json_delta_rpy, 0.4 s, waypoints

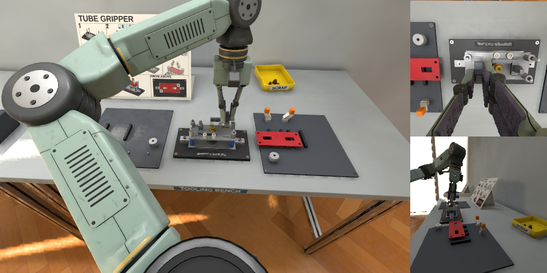R 638 -56 978, -15 0 -99, 4 100 0, 11. Base. Camera 236 1 1320, 68 1 -73, 1 -100 0

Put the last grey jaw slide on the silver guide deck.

{"arm": {"position": {"x": 1.3, "y": 3.5, "z": -11.0}, "rotation": {"roll": 0.3, "pitch": -0.1, "yaw": -0.1}, "grip": 0.06}}
